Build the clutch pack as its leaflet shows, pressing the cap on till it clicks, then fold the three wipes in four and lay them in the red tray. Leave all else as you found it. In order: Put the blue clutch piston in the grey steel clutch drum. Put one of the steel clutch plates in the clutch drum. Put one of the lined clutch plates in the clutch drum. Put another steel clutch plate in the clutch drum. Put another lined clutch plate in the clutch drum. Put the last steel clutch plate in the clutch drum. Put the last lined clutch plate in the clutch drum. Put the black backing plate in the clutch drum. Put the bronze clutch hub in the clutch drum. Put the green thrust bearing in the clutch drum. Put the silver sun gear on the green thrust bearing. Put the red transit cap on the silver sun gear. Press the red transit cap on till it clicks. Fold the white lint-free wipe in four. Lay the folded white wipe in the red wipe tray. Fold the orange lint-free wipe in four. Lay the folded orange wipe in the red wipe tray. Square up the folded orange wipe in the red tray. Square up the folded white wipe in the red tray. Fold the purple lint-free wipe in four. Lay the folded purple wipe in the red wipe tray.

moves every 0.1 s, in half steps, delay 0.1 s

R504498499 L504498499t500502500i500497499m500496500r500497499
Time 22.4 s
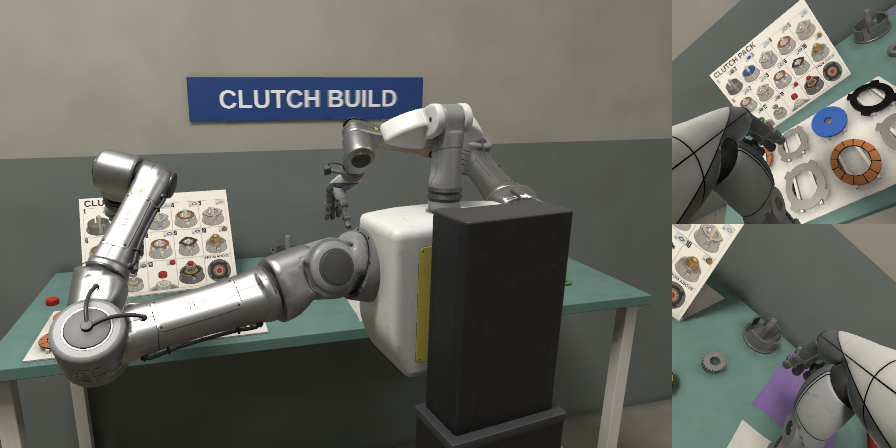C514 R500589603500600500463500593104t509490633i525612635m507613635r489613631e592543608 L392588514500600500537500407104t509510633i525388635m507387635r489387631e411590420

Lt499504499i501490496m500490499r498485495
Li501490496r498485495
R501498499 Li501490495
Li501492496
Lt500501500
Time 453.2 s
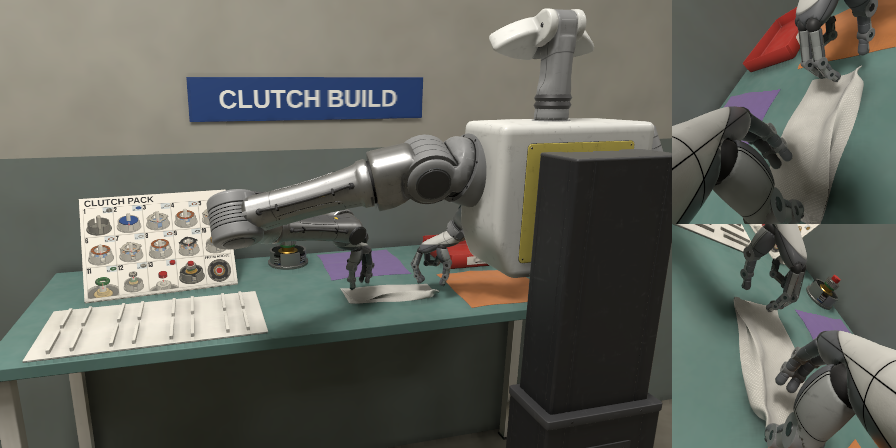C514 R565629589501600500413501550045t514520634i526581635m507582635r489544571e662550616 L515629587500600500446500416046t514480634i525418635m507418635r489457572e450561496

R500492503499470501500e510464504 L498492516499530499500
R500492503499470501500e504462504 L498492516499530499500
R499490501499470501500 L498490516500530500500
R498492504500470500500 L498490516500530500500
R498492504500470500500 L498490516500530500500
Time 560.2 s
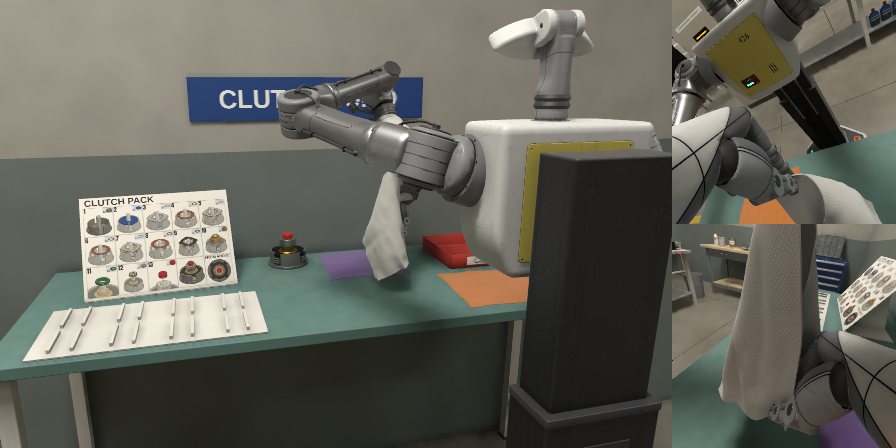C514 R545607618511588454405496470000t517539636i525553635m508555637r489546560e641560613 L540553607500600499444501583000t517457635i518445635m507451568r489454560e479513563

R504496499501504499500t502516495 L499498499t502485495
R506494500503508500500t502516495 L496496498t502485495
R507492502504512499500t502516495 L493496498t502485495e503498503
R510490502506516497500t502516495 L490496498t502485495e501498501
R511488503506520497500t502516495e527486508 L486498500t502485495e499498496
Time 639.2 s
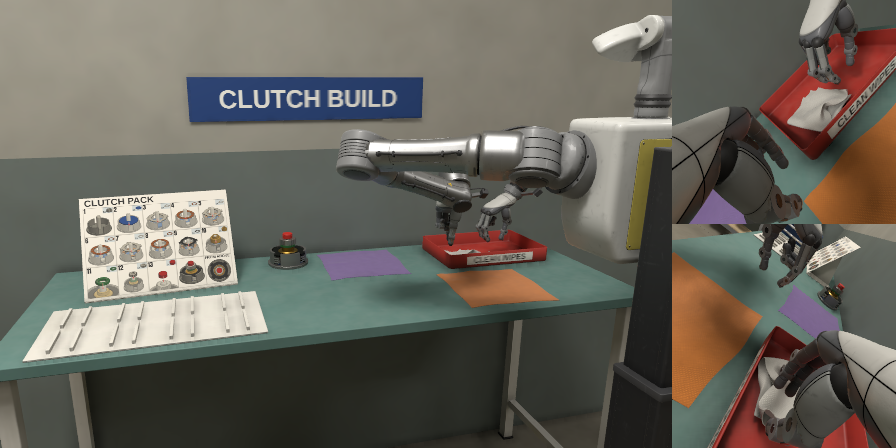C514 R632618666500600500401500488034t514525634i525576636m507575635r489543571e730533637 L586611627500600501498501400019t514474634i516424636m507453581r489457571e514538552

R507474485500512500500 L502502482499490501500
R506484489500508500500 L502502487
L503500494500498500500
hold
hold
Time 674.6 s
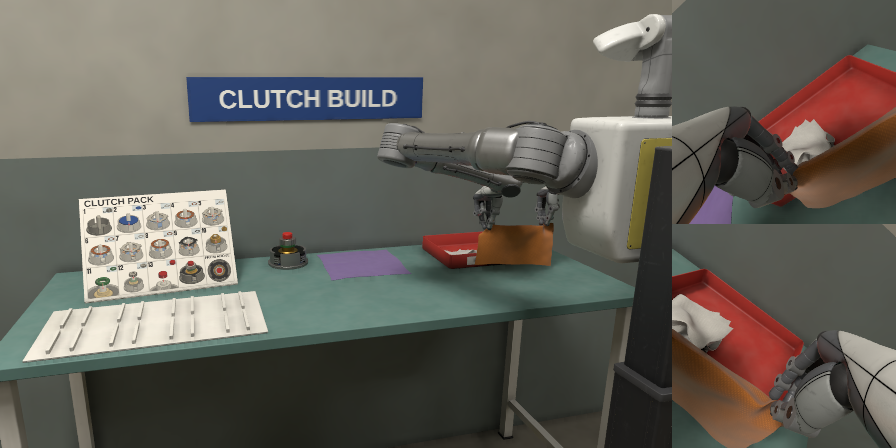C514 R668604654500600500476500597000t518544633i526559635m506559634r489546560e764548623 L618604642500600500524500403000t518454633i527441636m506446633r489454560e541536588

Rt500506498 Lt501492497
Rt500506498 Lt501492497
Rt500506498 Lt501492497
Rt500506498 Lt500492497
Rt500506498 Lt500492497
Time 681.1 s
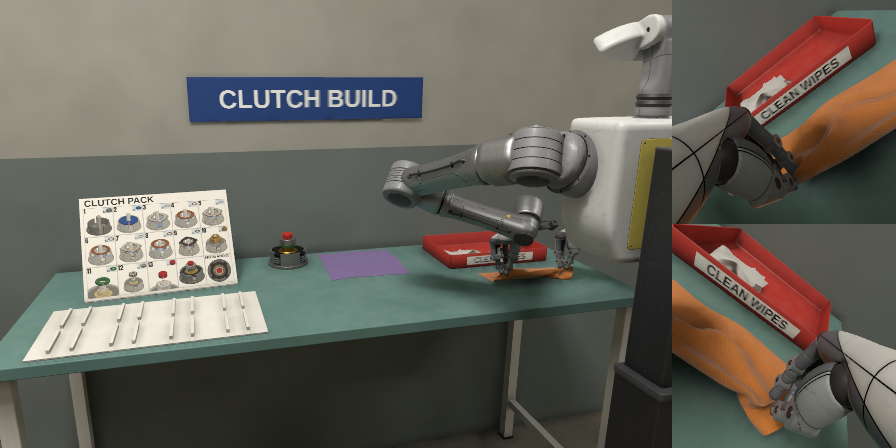C514 R675632626500600500476500597000t518544633i526559635m506559634r489546560e769572612 L625632614500600500524501403000t518454634i527441636m506446633r489454560e545562586

R505512482t500506498e502506496 L503512480t501492497
R502510484t500506498e502508496 L503510486t501491497
R500506489t500506498e500506497 L502508490t501491497
R500504494t500506498e500502500 L500504494t501492497
Rt500506498 L499500496t501492497
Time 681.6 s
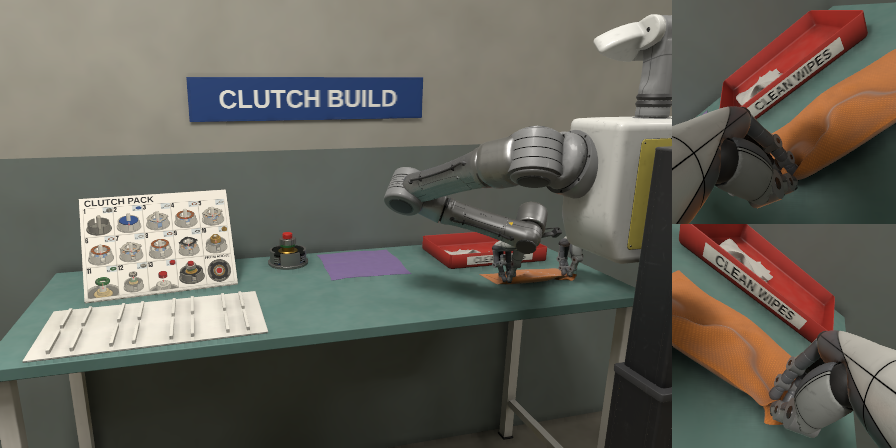C514 R676635622500600500476500597000t518544633i526559635m506559634r489546560e770575610 L626636610500600500524500403000t518454634i527441636m506446633r489454560e546566585

R500500497t500506498 Lt501491497
Rt500506498 Lt501492497i498508497
Rt500506498 Lt501492497
Rt500506498 Lt500492497
Rt500506498 Lt500492497
Rt500506498 Lt500492497
Rt500506498 Lt500492497
Rt500506498 Lt500492497
Rt500506498 Lt500492497
Rt500506498 Lt500492497
Rt500506498 Lt500492497
Rt500506498 Lt500492497
Rt500506498 Lt500492497
Rt500506498 Lt500492497
Rt500506498 Lt500492498
Rt500506498 Lt500492498
Rt500506498 Lt500492497
Rt500506498 Lt500492497
Rt500506498 Lt500492497i497509497
Rt500506498 Lt500492497
Rt500506498 Lt500492497
Rt500506498 Lt500492497
Rt500506498 Lt500492497
Rt500506498 Lt500492497
Rt500506498 Lt500492497
Rt500502499i499497499m500500499r500500501 L500500500t500496498i498505498m500498500r500500501
R499500501t498492501i500507500m500508501r500498505 Lt498508500i499494499m501488502r500502505
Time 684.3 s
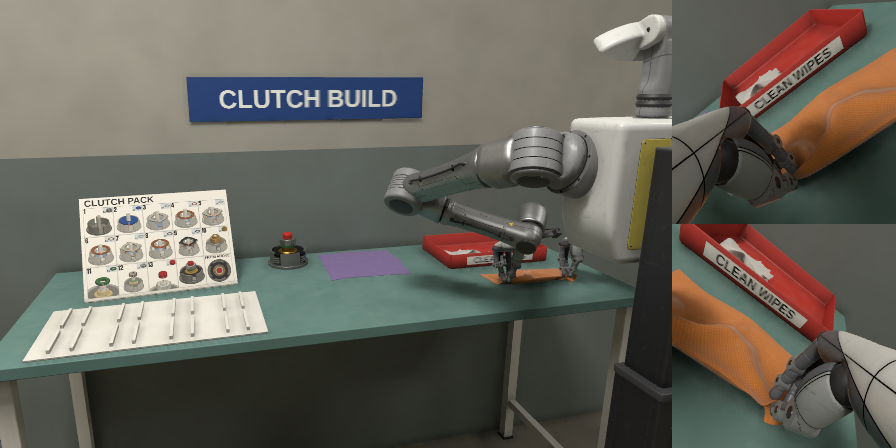C514 R676636622500600500476500597000t518544633i526559635m506560634r489546561e770575610 L626636610500600500524500403000t518453634i526441636m506446633r489454560e546566585

R497500503t497483501i500515500m500515501r500497508 L499502501t497519500i500483500m501480502r500503508
R497500506t497482501i500517500m500515501r500499506 L497502506t496521501i499483499m501480502r500501506
R498502504r500499506 L497502506m500484501r500501506
R498502504 L497500506m500492500
R498500504 L498500504i500499500r500501503
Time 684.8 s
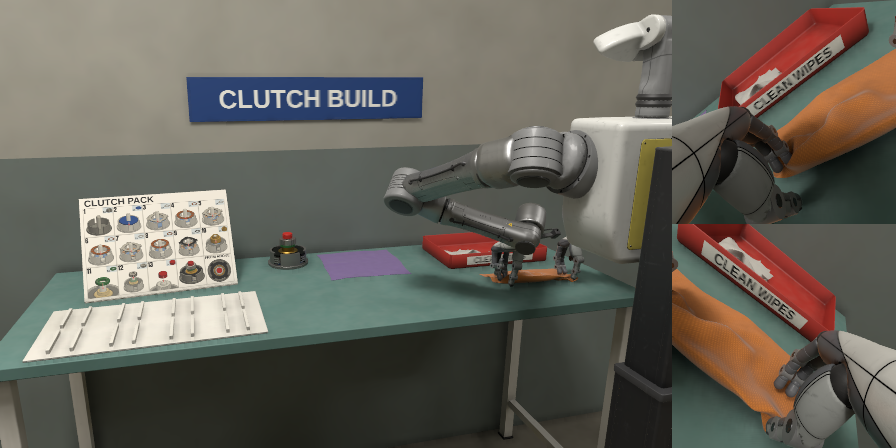C514 R676636623500600500476500597034t515526634i526576635m506576635r489544570e769575611 L626636611500600500524500403035t514474634i525424635m507423635r489456569e546566585

R497498506 L498500504
R497498503 L498498504m500499501
R497496503 L497496503
R499494501 L499494501
R499490501 L499492501m500500501
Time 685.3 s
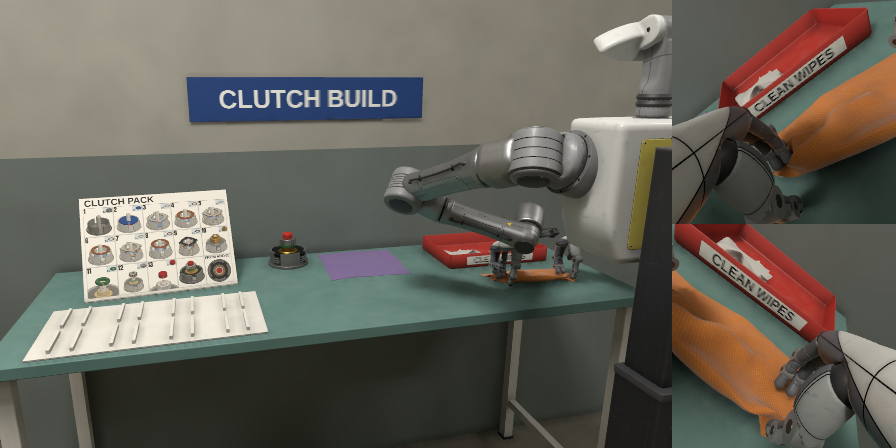C514 R676636625500600500476500597036t514525634i526577635m506576635r489543571e769574611 L626636613500600500524500403037t514476634i525423635m507422635r489457571e546565585

R500486500 L499488499
R499482499 L499482499m500501500
R499478499 L500478500m500501499e498480507
R499474501 L499474501m500501499
R497476503501498499500 L499476501500502500500m500501500
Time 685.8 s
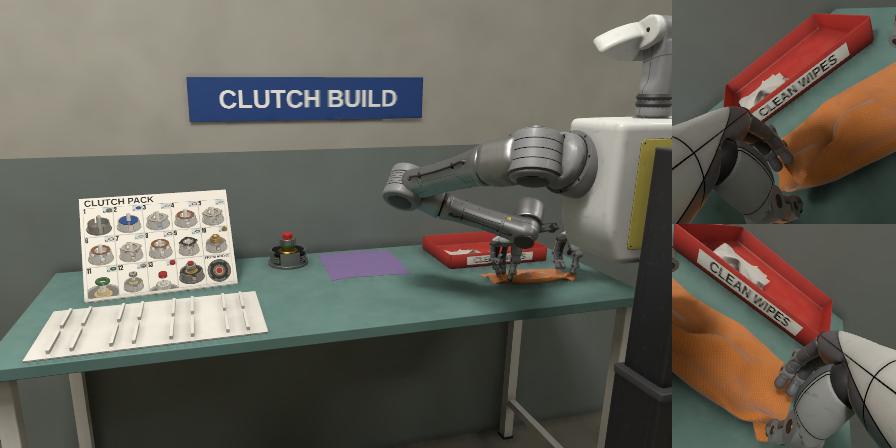C514 R675632625500600500476500597036t514525634i526577635m506576635r489543571e769573612 L625632613500600500524501403037t514476634i525423635m507423635r489457571e545563586

R496480501500494500500 L496480501500506500500
R490474504500488500500e501470513 L491476503500512500500
R484462510500482500500e498458518 L487468504500520500500
R476460512500476500500e497456520 L486466503500526500500
R470466512500470500500 L484470501500530500500
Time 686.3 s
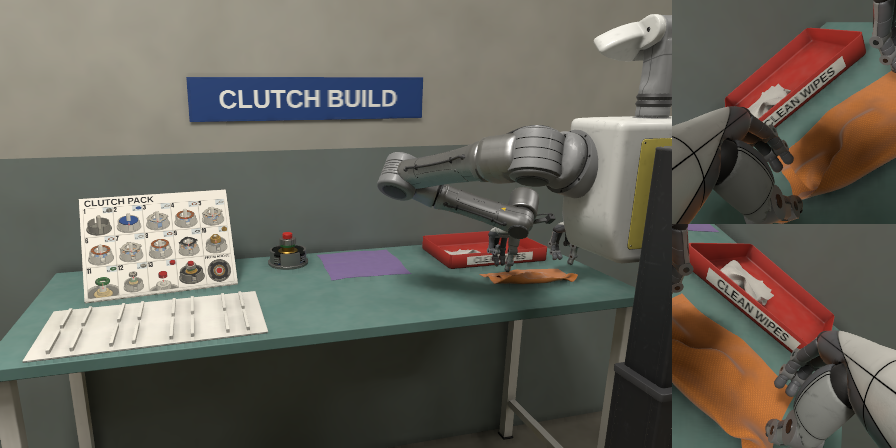C514 R672624628500600500464500593036t514525634i526577635m506576635r489543571e769564616 L623624615499600500510500400036t514476634i525423635m507423636r489457571e540553584

R467474509500466500500 L484478498500532500500
R464482506501466501500 L486486497499534499500
R464488506501466501500 L487490495500534497500e465464469
R466492505499466501500 L486492494501532499500
R466494505499466501500 L486494494500532500500
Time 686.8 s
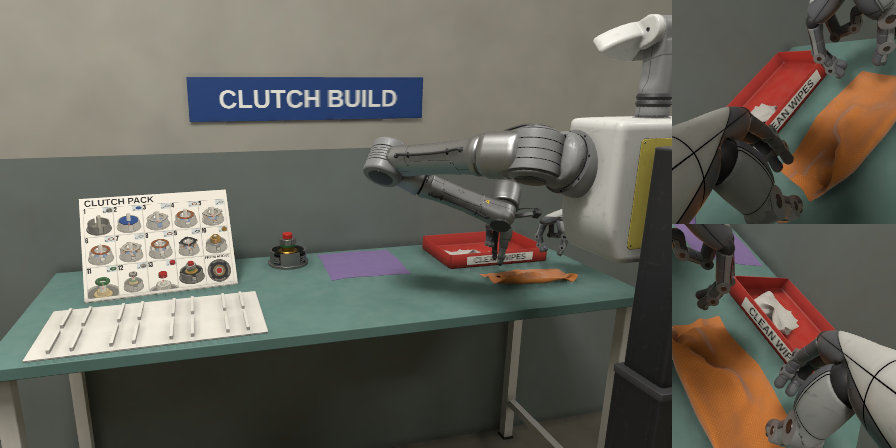C514 R663620631501600500437500577036t514525634i526577635m506576635r489543571e767557619 L620621614500600501480501402036t514476634i525423635m507423636r489457571e530543577

R466496505500468500500 L487496493499532499500
R466496505500468500500 L487496493499532499500
R466496505500466503500e483474517 L487496493500534500500
R466496505500466503500 L489498494500534500500
R467496503499468501500 L489498494500532497500
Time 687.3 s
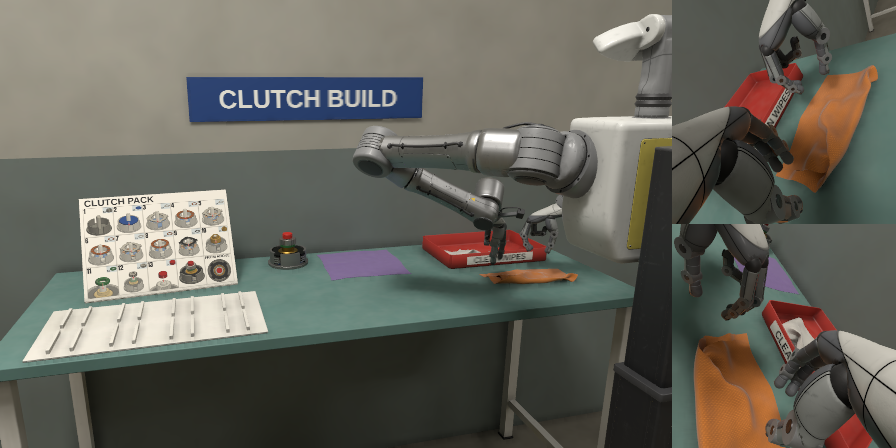C514 R655619632500600500418500557036t514525634i526577635m506576635r489543571e763552623 L617620613499600501453500412036t514476634i525423635m507423636r489457571e525538571

R466496505500468500500 L487498493499532499500e486468483
R466496505501466501500 L487498493500532500500e492466488
R466496505500466500500 L487498493500532500500e496462493
R469496505499468501500 L490498493499532499500e500462497
R467494503499468501500 L489498494499532499500e503462500
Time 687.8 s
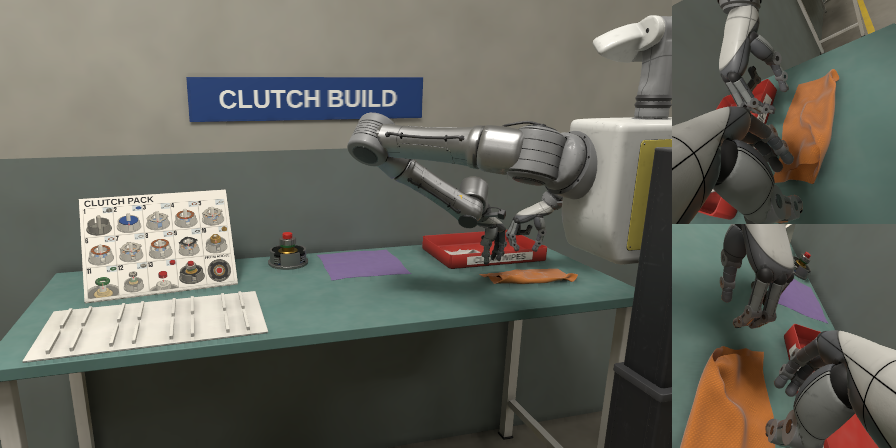C514 R644619634500600500403500526036t514525634i526577635m506576635r489543571e754543629 L613620612500600500427500432036t514476634i525423635m507423636r489457571e522528567

R467494503500466500500 L489498491500532500500e507460504
R469494505500470500500 L490498493500530500500
R472496505500474500500 L492498494500526500500
R480496502500480500500 L493500496500520500500
R489496500501486501500 L496500496499514501500
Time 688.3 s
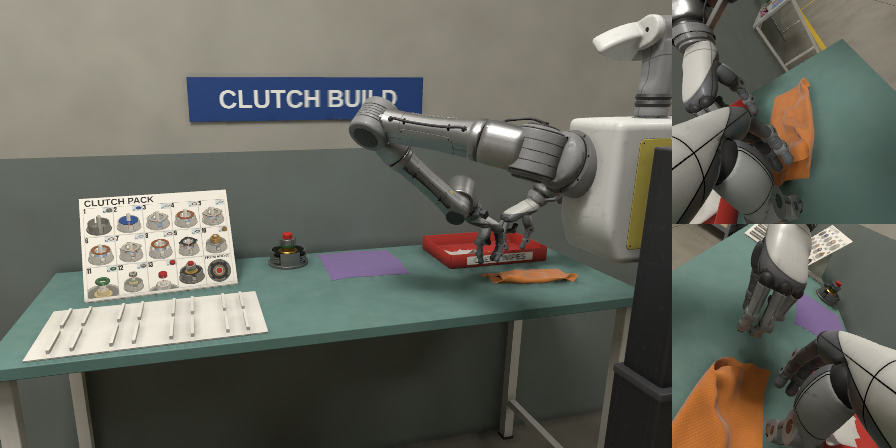C514 R637618636501600500400501500036t514525634i526577635m506576635r489543571e742532634 L610620611500600501412501452036t514476634i525423635m507423636r489457571e524519568

R496498498
R500498497
L503498497500500500500
hold
hold
hold
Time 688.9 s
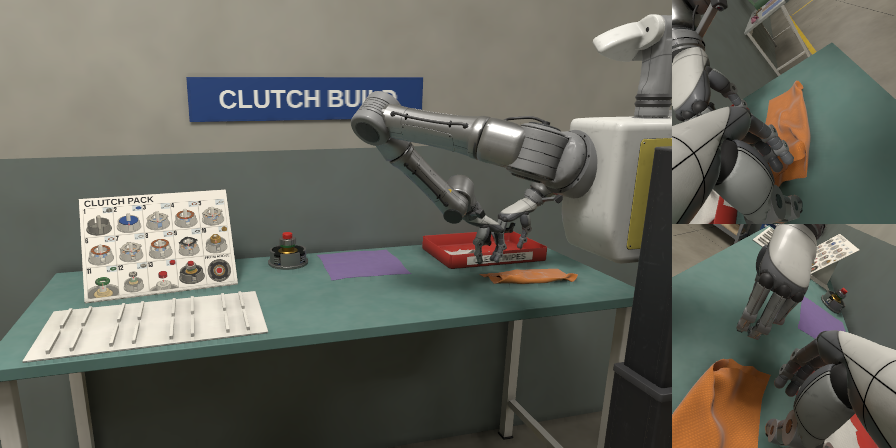C514 R636618636500600500400500498036t514525634i526577635m506576635r489543571e741531634 L610620610500600500411500455036t514476634i525423635m507423636r489457571e525517569

hold
R503500497
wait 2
R499500496500498500500t500499500i500501500m500502500 L504500499m500499500
R496502496t500497500i500503500m500503500 L506502500503502500500t500502500i500497500m500497500
R489506494500496500500 L506504500506504500500
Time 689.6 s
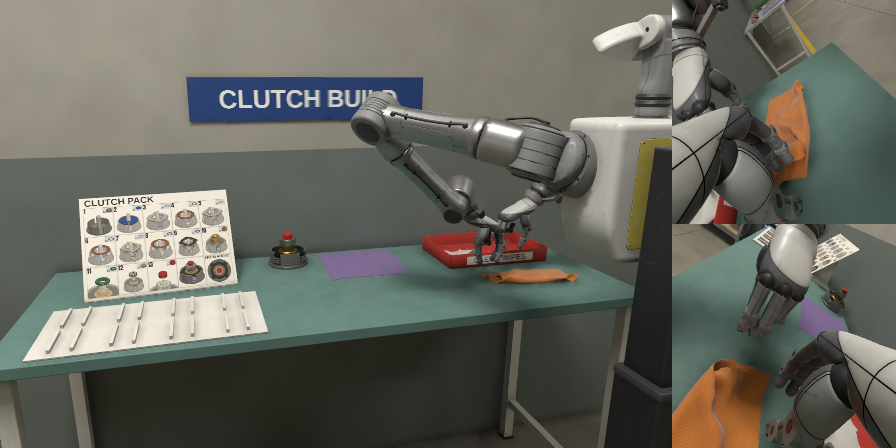C514 R636618636500600500400500497036t514524634i526577635m506577635r489543571e741531634 L610620610500600500411500455036t514476634i525423635m507423636r489457571e525517569

R485512493500494500500 L508504500506506500500t500502500
R479516490500492500500 L511506500508508500500
R475520488500490497500 L514508500511508500500
R471522487500490497500 L517512500513510502500
R465524486500488500500 L518512502514512500500
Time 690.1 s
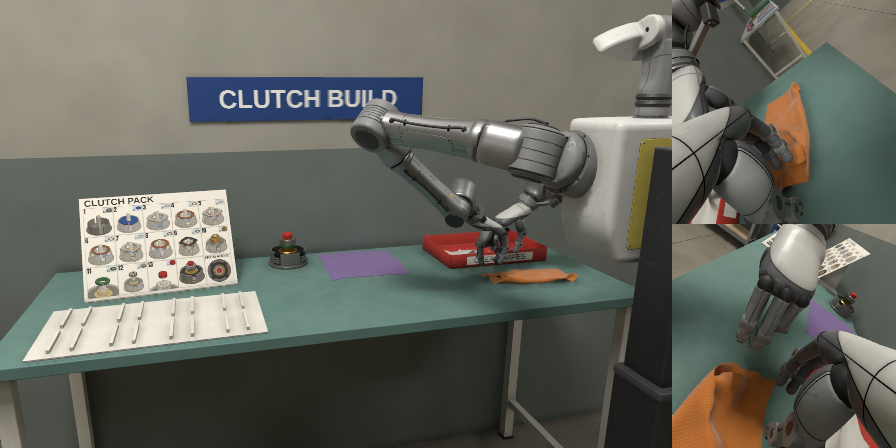C514 R631622634501600500400501491041t514522634i526579635m506579635r489543571e734532636 L613622611500600507408503460041t514478634i525420635m507420636r489457571e524522569

R465524486500488500500 L518512502514512500500
R466524485501488499500e442502506 L518512502516512502500
R469526485501488499500e443504504 L518516502516512502500
R472530488501490501500e452510502 L518518502514512500500
R480532491500494500500e462516501 L517524503513510502500
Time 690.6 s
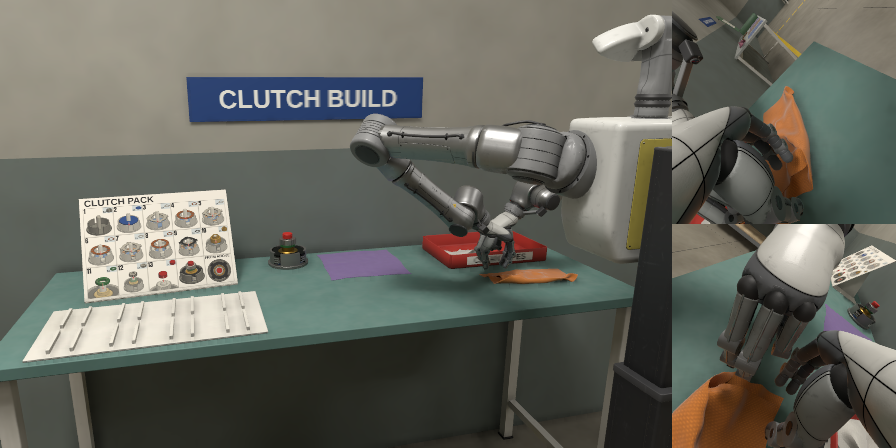C514 R622629631502600500402502480041t514522634i526579635m506579635r489543571e721533638 L617626613500598520404506471041t514478634i525420635m507420636r489457571e524532570

R489532494500496500500e475520499 L515528505513508502500
R497528494 L513528505
R502524496 L508524503503502500500
R503516497 L504516502
R501508499 L501510501503500500500
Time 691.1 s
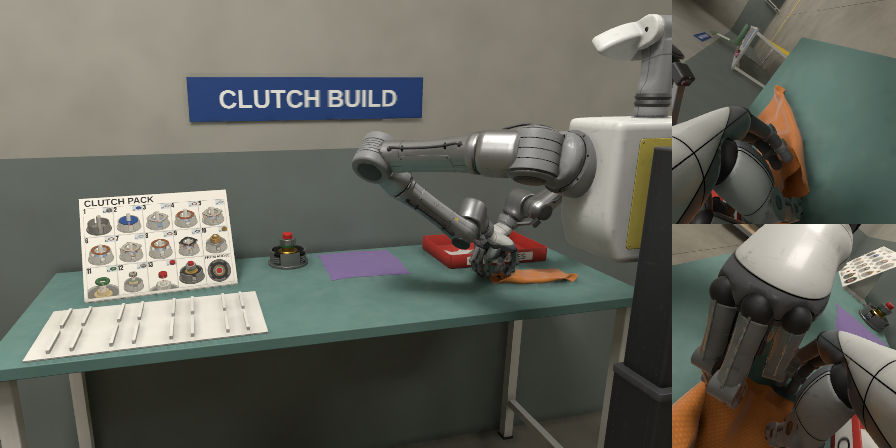C514 R618637630502600500403502476041t514522634i526579635m506579635r489543571e715539637 L620633615501596528403507478041t514478634i525420635m507420636r489457571e525541571

L501506499
L503504497500500500500
L503504497497500500500
Rt500501501 L503508497497500500500
L503508494494500500500
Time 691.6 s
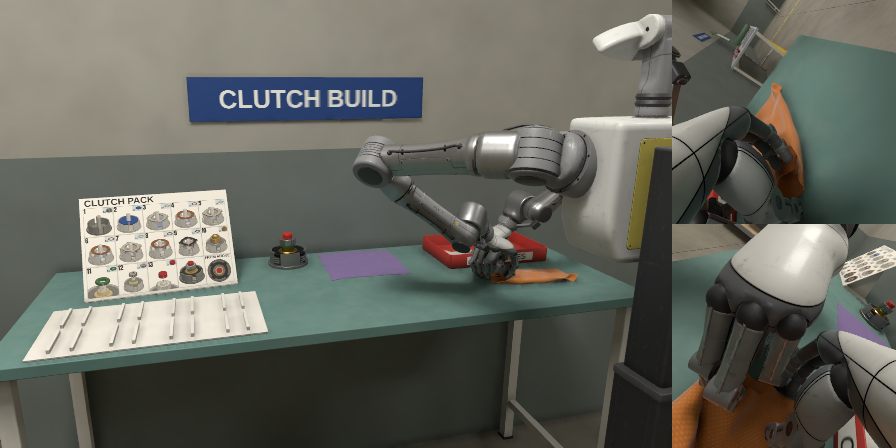C514 R618638630502600500403502476042t514521634i526579635m506579635r489543571e715540637 L620635615501596528403507478041t514478634i525420635m507420636r489457571e525544571

L503506489490500498500
L503502489489500497500
R504504499 L505500487489500497500
L505500487489500497500
L505500487486500497500
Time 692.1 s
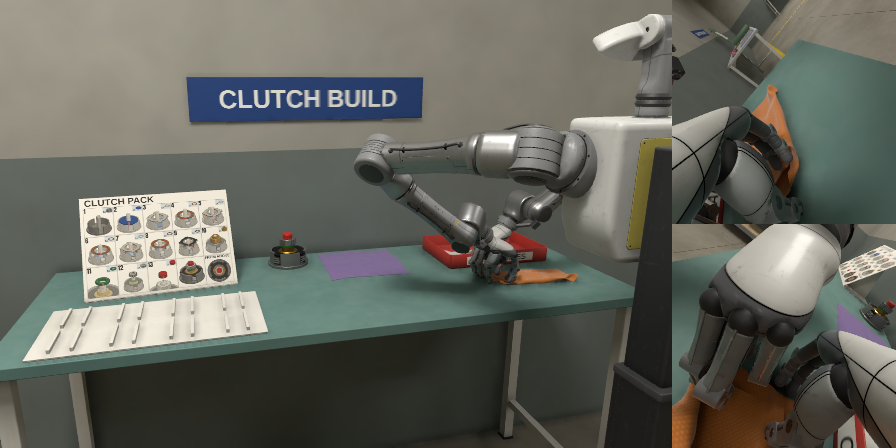C514 R618638630502600500403502477041t514522634i526579635m506579635r489543571e715540637 L621637612502598520403507477041t514478634i525421635m507420636r489457571e526542572

L505502487486500497500
L505500487489500497500
L503502489490500498500
L503504489490500498500
L504502493493500498500
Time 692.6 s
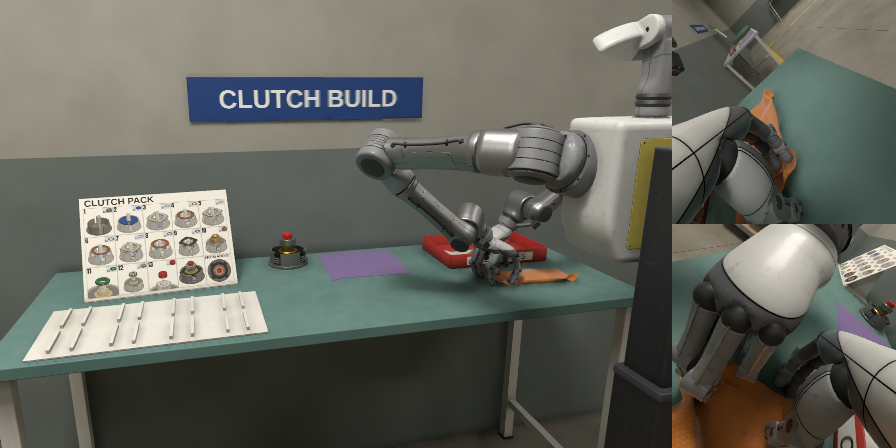C514 R618638630502600500403502477041t514522634i526579635m506579635r489543571e715540637 L622638609505599509403507476041t514478634i525420635m507421635r489457571e528539575

Rt500500499 L503504494494500500500t500501500i501500501m500499500
L503504494
Li501500500
hold
hold
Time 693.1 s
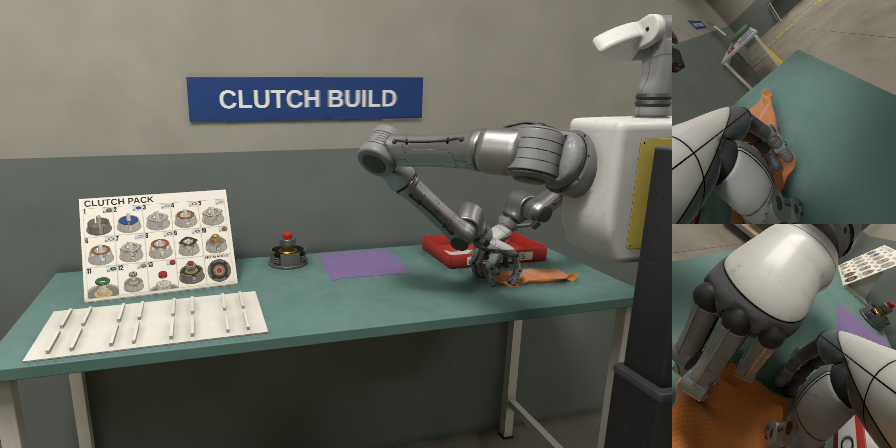C514 R618638630502600500403502476041t514522633i526579635m506579635r489543571e715540637 L622638608505600506403507476041t514478634i526420636m506421635r489457571e529537576

Rt500500501m501501501
Rt500502500i500498500m500497500 L502500496m501498500
Rt501506500i500494500m500494500 L502496496
R504504499t501509500i500491500m500495500 L504492496
R506502497t502510500i500496500m500495500 L507490499
R506504497t500498500i500496500m500495500 L510492504i499500500
Rt500502500i500499500m500499500 L511496506
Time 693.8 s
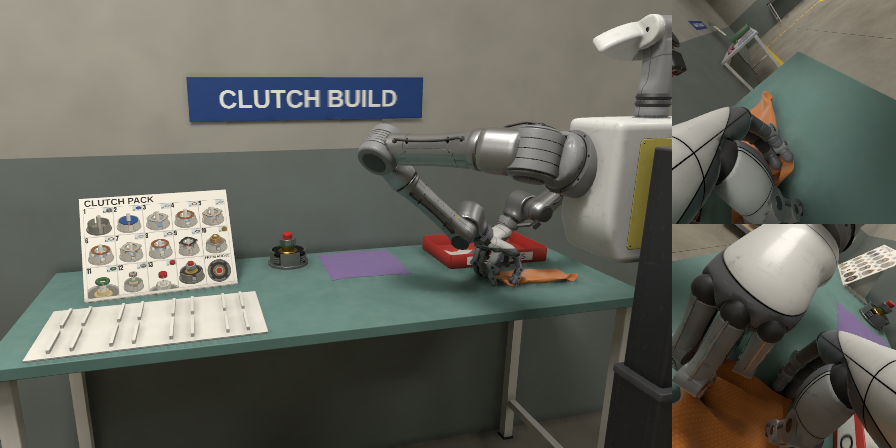C514 R619638630502600500403502477031t514526634i526572635m507574635r489543571e716540637 L623637608506600505403507476042t514478634i526420635m507420635r489457571e529537576

R504504499t500506499i500497500m500498499r500500499 L511500506m500500501
Rt501511498i499496499m500497498r500500497 L511504506m500501501
R506504497t501511498i499495499m500495499 L508506503
R506504497t501510498m500496499r500500497 L506508500
Rt500507499i500497500r500500497 L503508500m499500500
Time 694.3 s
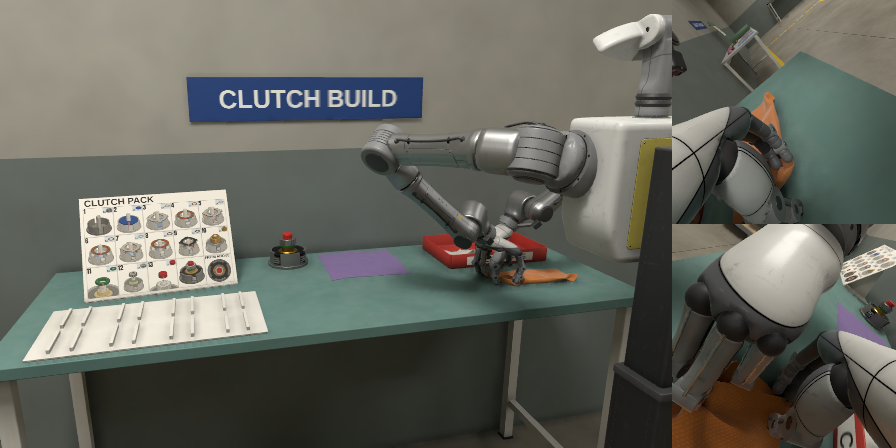C514 R620638631502600500403502476018t516533633i525566634m507568634r489543568e716539637 L625637609506600505403507476042t514478634i525420635m507420636r489457571e531538579

R504502496t500506499i500498500m500498500r500500497 L501504499
Rt500505499i500498500m500497500r500500497
Rt500505499i500498500m500497500r500501497
R504502499t500503500r500501497
Rt499501500
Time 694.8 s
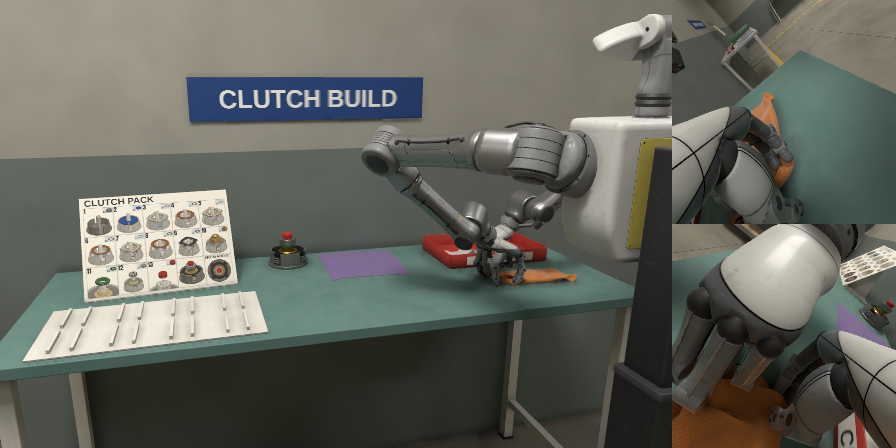C514 R620638630502600500403502476010t517538632i525564634m507565634r489544564e717539637 L625638610505600505403506476042t514478634i525420635m506420636r489457571e532538579

R503502497t499499500m500499500r500501499
Rt499498501r500501500
Rt499497501i501500500r500500502
Rt499501500i500499500m500498500r500500503 L501504499t501497500i500504500m501504500
R506502497t500505499i500497499m500496499r500500501 L503504500t501495500i500505500m501506500
Rt500505499r500501498 L504504499i500505500
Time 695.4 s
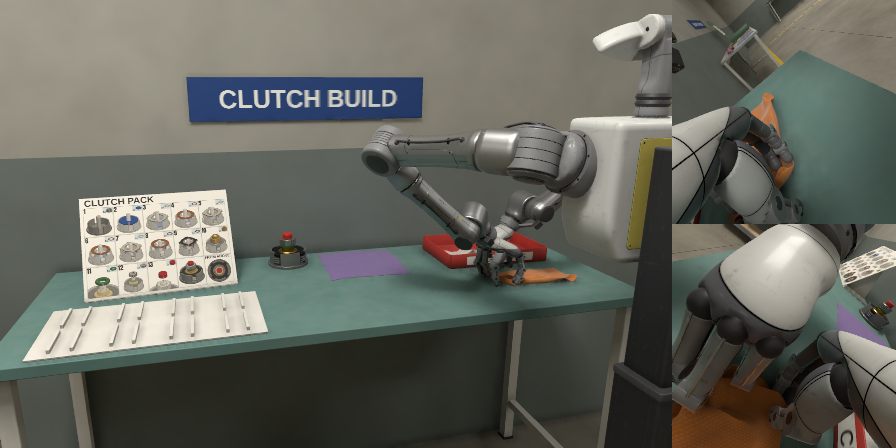C514 R620638630502600500403502476009t517538633i525563635m507564634r489545564e717539637 L625638610505600505403506476039t514478634i525423635m507424636r489457571e532538579

Rt500505499i500497499 L506504500i500505500m500506500
Rt500505499r500501497 L506504500t501494500i500505500m500506500
R507502499t500505499i499497500m500497500 L506504500500500497500i500505500m500506500
Rt500505499 L507504502t501492500i500505500m500506500
Rt500505498i499496499m500496499 L507504502i500505500m500506500
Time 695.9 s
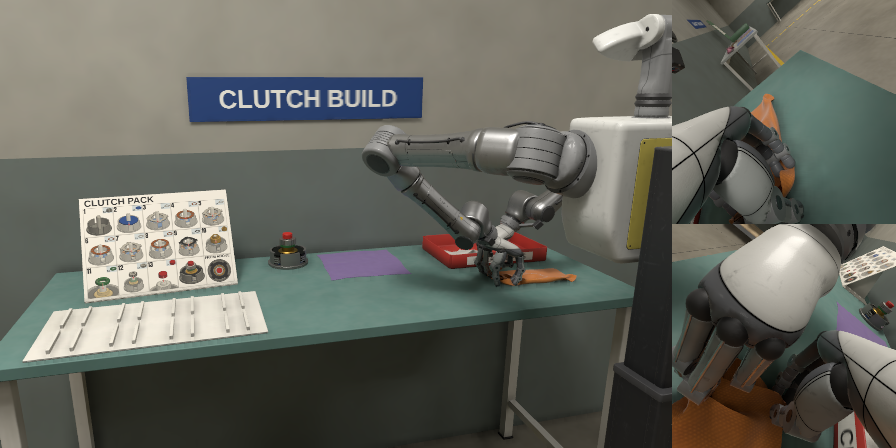C514 R620638630502600500403502476005t517541633i525562635m507563635r489546561e717539637 L626638610505600505403506476032t513480635i525431636m507432636r489457571e532538580

Rt500505499m499495499 L507506502t502490499i500506500m500506499
Rt500505499i500496499 L508506500t502488499i500506500m500506499
R507502499t500505499i500496499 L508506500i500506500m500506500
Rt500505498i500496499 L508506500i500506500m500505500
Rt500505498i499495499m500495498 L508506500t502488499i500506500m500505500
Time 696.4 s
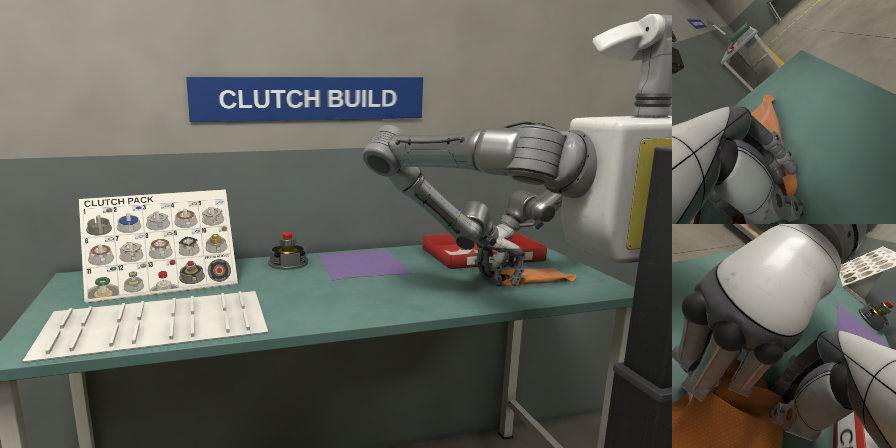C514 R620638630502600500403502476003t517542633i525561635m506562635r489546561e717539637 L627638610505600505403506476022t514478635i525439636m507441636r489457571e533538580

Rt500505499 Lt502487499i500507500m500506500
Rt500505499 L508506500t502486499i500507499m500505500
Rt500506498 L508506500t502487499i500506499m500504500
R506504500t500506498m500496498 L508506500t502486499
Rt500506498 L508506500t502486499
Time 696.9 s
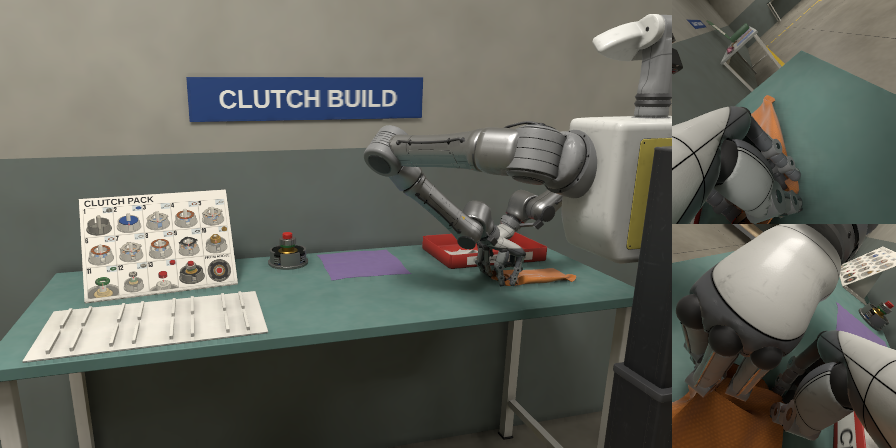C514 R620638630502600500403502476002t517542633i525560635m506561635r489546561e717539637 L628637610505600505403506476009t514473636i526449635m507448636r489457571e534538581

Rt500506498i499495498 Lt503485498
Rt500506498 L508506500t503486498
Rt500506498 Lt503485498
Rt500506499 L508508500
Rt500506499 Lt502487499
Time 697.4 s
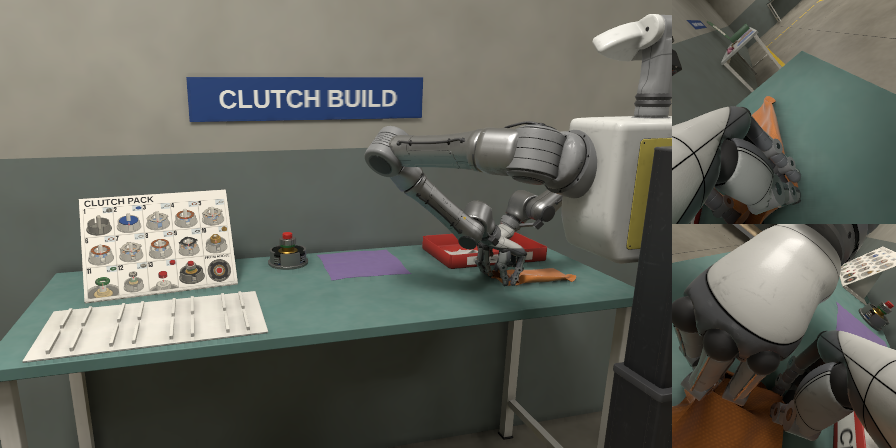C514 R620638630502600500403502476002t517542633i525560635m507561635r489546561e717539637 L629638610505600505403507476001t516466636i526449635m507448636r489457571e534539582

Rt500506498 Lt503485498i500498501
Rt500506498
Rt500506498 Lt503483495i499502499m499503498r500500499
Rt500506498m500495498 Lt503479494i498505498m499505497r500500497
Rt500506498 Lt503478493i499505498m499506497
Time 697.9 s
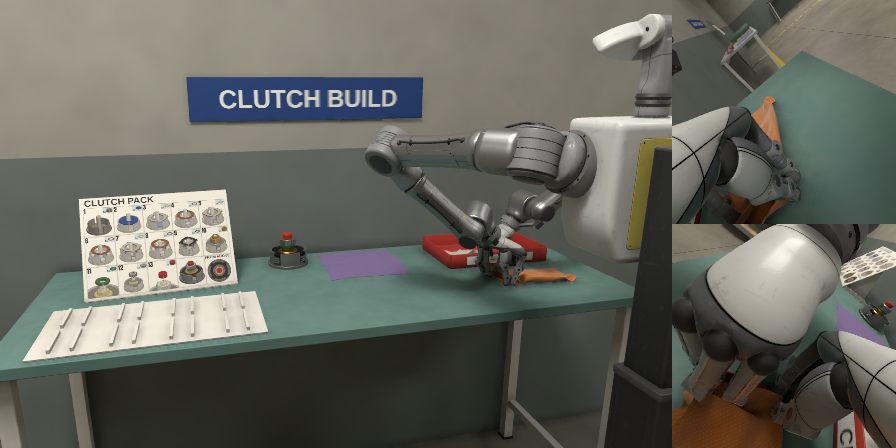C514 R620638630502600500403502476002t517542633i525560635m507560635r489546561e717539637 L629638611505600505403506476000t517461636i524452634m507449635r489457570e534539582

Rt500506498 Lt503481494r500500497
Rt500506498 Lt502481494r500500497
Rt500506498 Lt502481494r500500497
R507502499t500506498 L504504499t502481494r500500497
R507498499t500506498 L506500497t502481494r500499497
R508494500t500506498 L507496499t502481494r500499497
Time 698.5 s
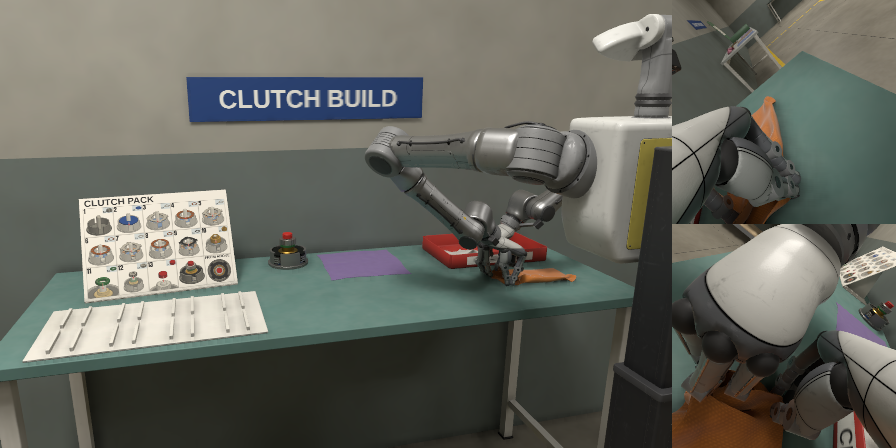C514 R621638630502600500403502476002t517542633i525560635m507560634r489546561e718539637 L629638611506600505403507476000t517460636i525452634m507450635r489457565e534539582

R507490499t500506498 L506490500t502481494r500499497
R506488497t500506498 L504486499t502482494r500499498
R506484497t500506498 L503484497t502482494
R506482497t500506498 L503482497t502483494r500498499
R506480497t500506498 L504482499t502483495
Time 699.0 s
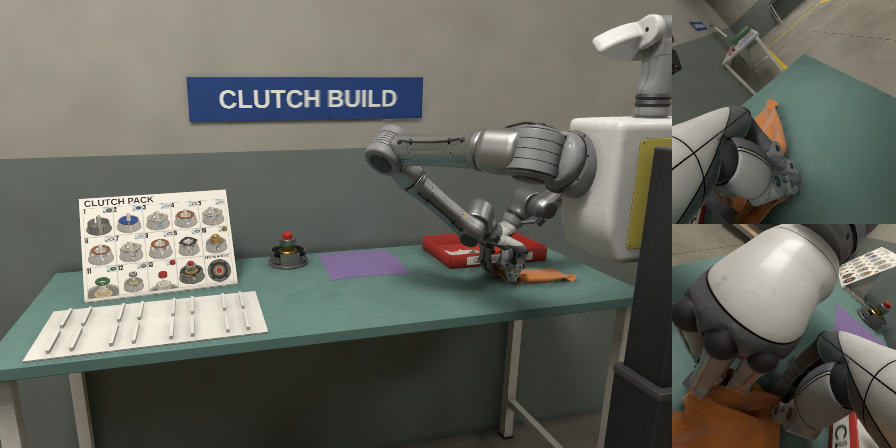C514 R622635631502600500403502476000t517542633i525559635m507559634r489546561e719536638 L630635611506600505403507476000t517458636i525451634m507450635r489455561e534536582

R506480497t500506498 L504480499t502483495
R506480497t500506498 L504480499t502483495
R504482499t500506498 L504482499t502483495
R504484499t500506498 L504484499t502483494
R506488497t500506498 L503488497t502483494
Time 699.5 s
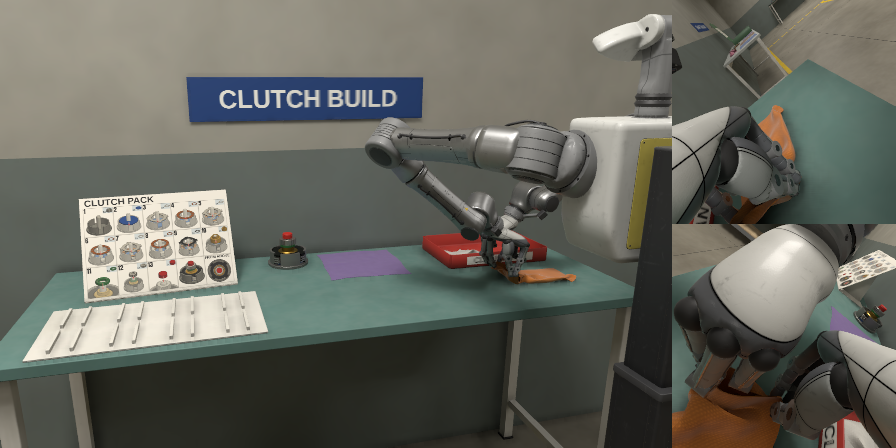C514 R623630631502600500403502476000t517542633i525559635m507559634r489546561e720532638 L631631611506600505403507476000t517458636i525451634m507449635r489454560e534533582

Rt500506498 Lt502483494
Rt500506498 L501498499t502483495
Rt500506498 Lt502483495
Rt500506498 Lt502483495
R500498497t500506498 L501498499t502483494
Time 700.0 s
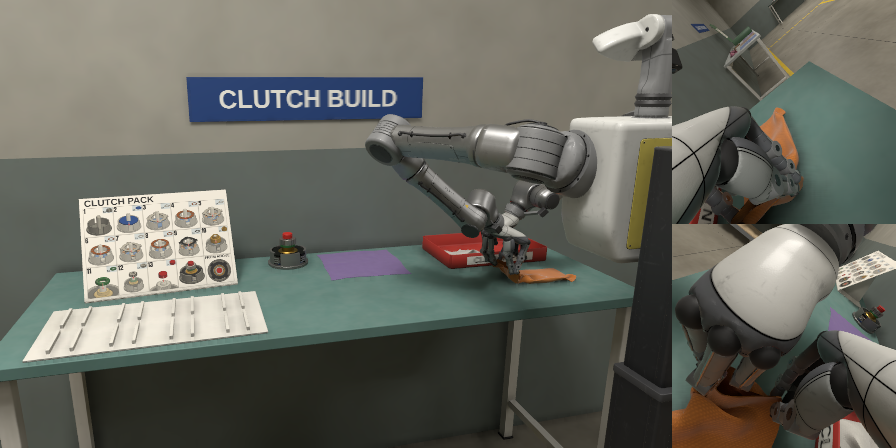C514 R623629631502600500403502476000t517542633i525559635m507559634r489546561e721531638 L631629611506600505403507476000t517458636i525450634m507449635r489454560e534531582

R503494497t500506498 L503494497t502483494
R504488499t500506498 L503488497500500503500t502483494
R506482500t500506498 L504482499t502483495
R508476500t500506498e499468499 L508474500500500503500t502483495
R511468503t500506498 L510466499498500504500t502483495
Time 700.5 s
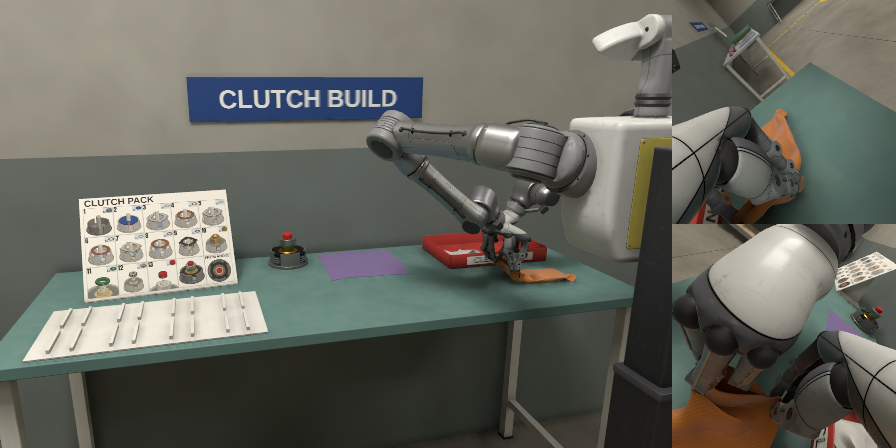C514 R624626632502600500403502476000t517542633i525559635m507559634r489546561e721529637 L631626611505600505403506476000t517458636i525450634m507449635r489454560e535529583

R511462503500500503500t500506498 L513460499498500504500t502483494
R513458505t500506498 L514456500500500506500t502483494
R514456506t500506498 L513454502498500507500t502483494
R513454505t500506498 L511452503t502483494
R510454504t500506498i500496499 L511452503t502483494
